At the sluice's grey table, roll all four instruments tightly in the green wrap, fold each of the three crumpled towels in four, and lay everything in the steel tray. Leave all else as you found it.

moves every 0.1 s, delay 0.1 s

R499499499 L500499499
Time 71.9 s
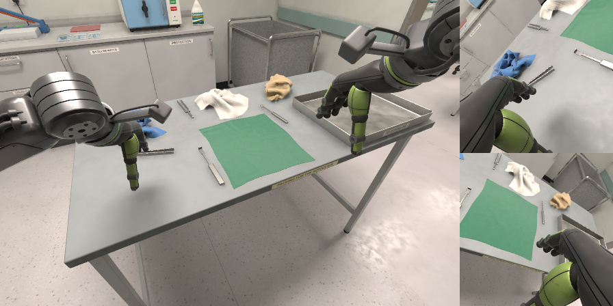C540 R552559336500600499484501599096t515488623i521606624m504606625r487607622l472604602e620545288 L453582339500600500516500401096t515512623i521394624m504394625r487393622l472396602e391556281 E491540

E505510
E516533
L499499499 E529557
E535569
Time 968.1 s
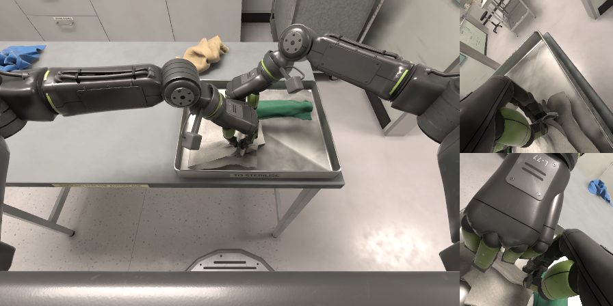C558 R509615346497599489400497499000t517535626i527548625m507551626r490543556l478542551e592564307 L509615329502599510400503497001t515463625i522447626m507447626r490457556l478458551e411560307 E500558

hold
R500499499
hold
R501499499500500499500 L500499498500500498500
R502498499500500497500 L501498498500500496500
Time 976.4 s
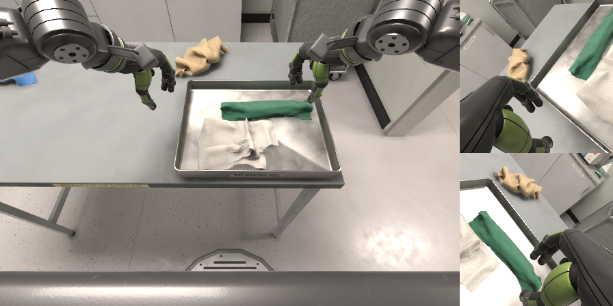C558 R544588346500600500464500593046t515516625i524577625m506577625r490540566l478539559e621544285 L463588343500600500463500407045t515483624i524423625m507424625r490460566l479461559e385545287 E500558

hold
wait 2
L500499499
hold
B502505500
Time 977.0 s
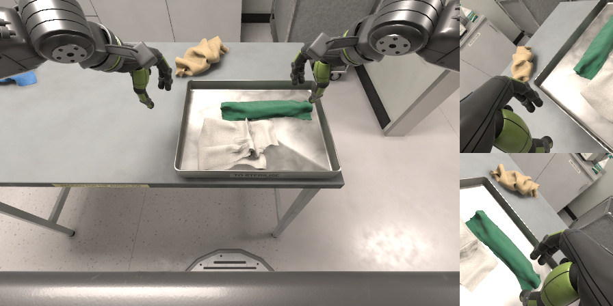C558 R545588346500600500466500594046t515516625i524577625m506577625r490540566l478539559e621543285 L462588344500600500465500406045t515483624i524423625m507424625r490460566l479461559e385544286 E500558

B505514500
B508525500
R494499501500500499500 B512535500
R494499500 B515543501
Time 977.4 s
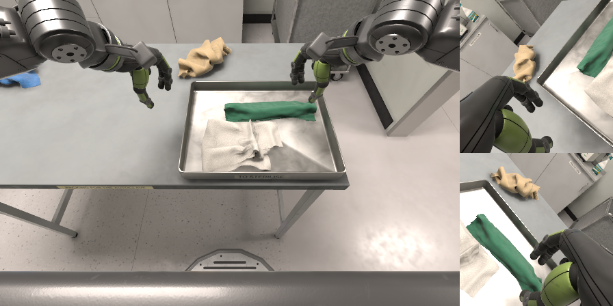C558 R544588346499600500466500594046t515516625i524577625m506577625r490540566l478539559e618543286 L461588344500600500465500406045t515483624i524423625m507424625r490460566l479461559e383544286 E500558

B517550501
B519556500
B520560500
B521562501
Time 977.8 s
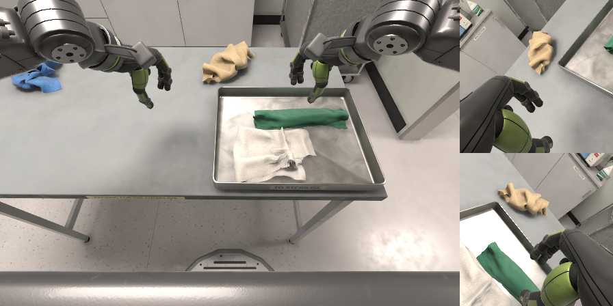C558 R544588346500600500466500594046t515516625i524577625m506577625r490540566l478539559e620543286 L462588344500600500465500406045t515483624i524423625m507424625r490460566l479461559e384544286 E500558

B521562501
B521561500
B520559500
B518554500
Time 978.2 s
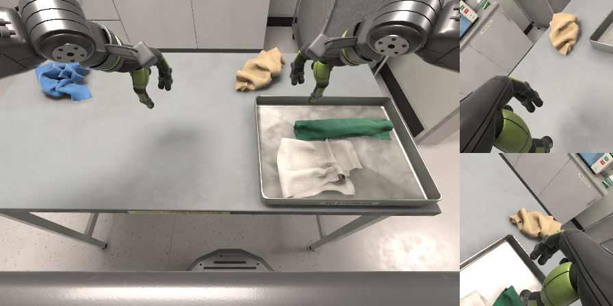C558 R544588346500600500466500594046t515516625i524577625m506577625r490540566l478539559e621543285 L462588344500600500465500406045t515483624i524423625m507424625r490460566l479461559e385544286 E500558

B516548501
B514540501
B511532500
B507522500
